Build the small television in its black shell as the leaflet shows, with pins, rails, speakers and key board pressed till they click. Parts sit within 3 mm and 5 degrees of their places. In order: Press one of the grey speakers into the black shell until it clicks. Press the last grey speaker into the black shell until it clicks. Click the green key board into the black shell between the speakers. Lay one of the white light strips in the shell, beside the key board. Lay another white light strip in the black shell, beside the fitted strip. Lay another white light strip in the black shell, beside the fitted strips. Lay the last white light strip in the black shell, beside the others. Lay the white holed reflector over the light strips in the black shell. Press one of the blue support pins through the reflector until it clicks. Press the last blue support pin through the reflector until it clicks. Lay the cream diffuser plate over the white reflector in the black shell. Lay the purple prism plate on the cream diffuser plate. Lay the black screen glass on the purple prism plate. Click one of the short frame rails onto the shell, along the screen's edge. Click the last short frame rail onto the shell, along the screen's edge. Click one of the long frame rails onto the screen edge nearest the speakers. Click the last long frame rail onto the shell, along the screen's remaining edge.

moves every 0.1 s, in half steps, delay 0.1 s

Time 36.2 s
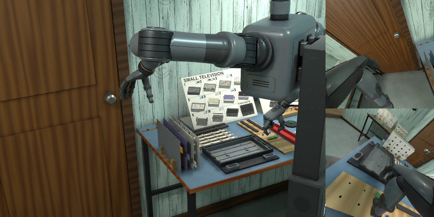C522 R630721694500600500403500474034t518512611i527582615m506544575r487540566e687618644 L471637617500600499580499440096t517513622i529394623m506393625r482393621e491559518

R507522519t500502499i500498499
R502508506t500507499i500492497m500500498r500501498
Rt500511499i499488497m500500497r500500497
Rt499497500i500502498m500500501r500500501
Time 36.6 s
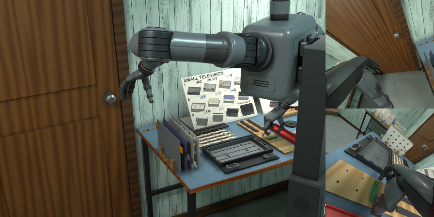C522 R632725700500600501403500476029t518515610i527578614m506544574r487540566e684621648 L471637617500600499580499440096t517513622i529394623m506393625r482393621e491559518

hold
R499512498t500492500m500500502
R494526499
R494528499498500501500
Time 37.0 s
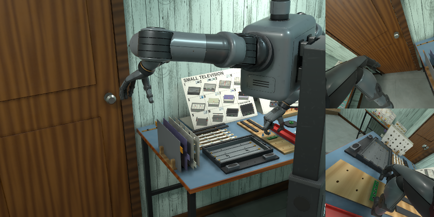C522 R632726700501600501403501476032t517513610i527579612m506544575r487540567e683622648 L471637617500600499580499440096t517513622i529394623m506393625r482393621e491559518

R499522498
R500512500
hold
Ri500501501
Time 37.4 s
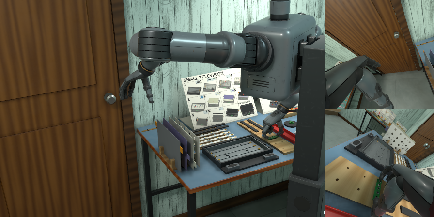C522 R631731700500600500403500476033t517512610i527580611m506544575r487540567e681625649 L471637617500600499580499440096t517513622i529394623m506393625r482393621e491559518

Rt500500501
Rt500502499i500499499
Rt500506498i500495498
hold
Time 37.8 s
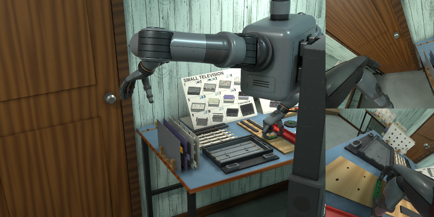C522 R631731700500600500403500476033t517512610i527580611m506544575r487540567e681625649 L471637617500600499580499440096t517513622i529394623m506393625r482393621e491559518

Rt500501499i500499499
Rt500501500i500499500m500500499
Rt501503500i500497500m500500497r500500498
Rr500500497
Ri500497499m500500497r500500497
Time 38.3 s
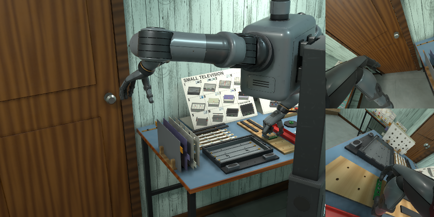C522 R631731700500600500403500476029t517515609i527577610m506544573r487540566e681625649 L471637617500600499580499440096t517513622i529394623m506393625r482393621e491559518

Rm500500497r500500497
R500494500m500500497
R500484500t500504499i500496499r500501498
R494474490t500505499m500500498r500501498
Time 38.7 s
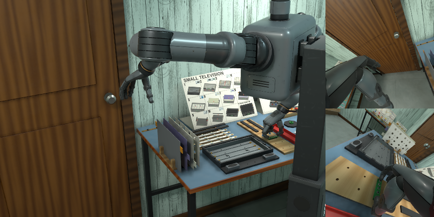C522 R631730700500600500403500476029t518515609i527577610m506544569r487540562e681624648 L471637617500600499580499440096t517513622i529394623m506393625r482393621e491559518

R481466474t500506499i500495499m500500497r500501498
R466466453500502500500r500501497
R453470433t501507499i500494498m500500497
R444478422r500501498
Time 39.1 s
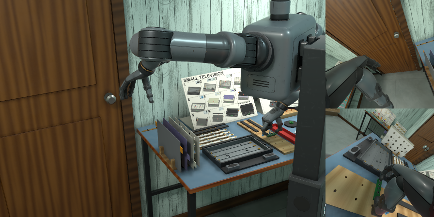C522 R627724695500600500403500477029t517515609i527577610m506544567r487542560e685620645 L471637617500600499580499440096t517513622i529394623m506393625r482393621e491559518

R442486419
R441490421m500501499r500501498
R441494421499500503500
R442498419
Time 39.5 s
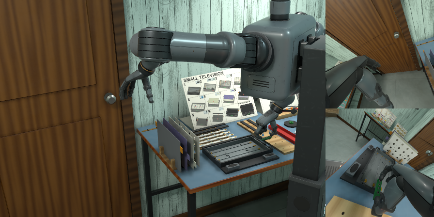C522 R614720676501600500403501477029t517515609i527577610m506545564r486543557e687619635 L471637617500600499580499440096t517513622i529394623m506393625r482393621e491559518

R442500419
R441502421500502500500
R441506421e472528437
R446512425e468528438
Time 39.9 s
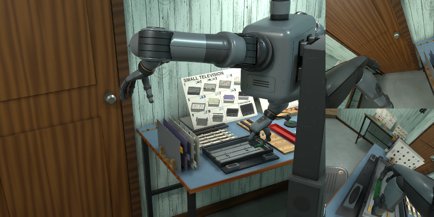C522 R601721658500600500403500478029t517515609i527577610m506545564r486543556e683624624 L471637617500600499580499440096t517513622i529394623m506393625r482393621e491559518

R449516430
R461520449
R477522467
R489516483
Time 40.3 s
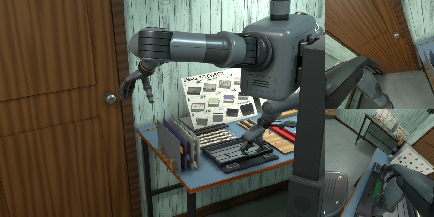C522 R592724646500600500403500478030t517515609i527577610m506545564r486543556e678628617 L471637617500600499580499440096t517513622i529394623m506393625r482393621e491559518

hold
hold
hold
R503512501
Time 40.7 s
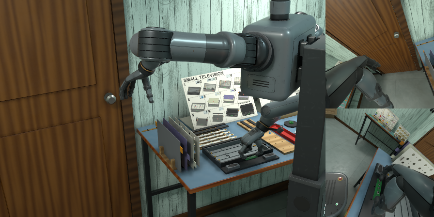C522 R591726644500600500403500478030t517515609i527577610m506545564r486543556e677629615 L471637617500600499580499440096t517513622i529394623m506393625r482393621e491559518

R506522501502498499500
R506522501
R503514501
R503512501
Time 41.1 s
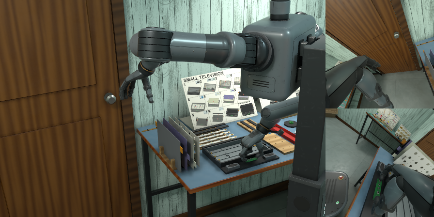C522 R592730644501600500403501477030t517515609i527577610m506545564r486543556e676630617 L471637617500600499580499440096t517513622i529394623m506393625r482393621e491559518

R500510500
R500508500
hold
hold
